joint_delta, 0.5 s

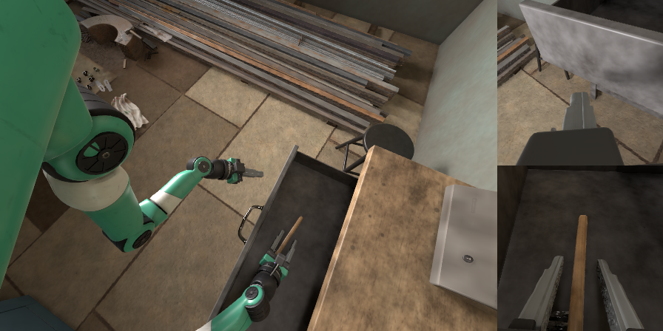R joints -28 -3 80 36 -30 135, 342 60 767, 53 61 -59, 75 -66 0, 42. L joints 50 -29 109 50 -50 -70, 263 294 799, 80 5 -60, 6 -100 0, 0. Torso joints 302. Base. Camera 204 56 1513, 3 36 -93, 100 -7 0

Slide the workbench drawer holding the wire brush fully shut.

R522425750407360624500 L383488493477585563500 B500500500
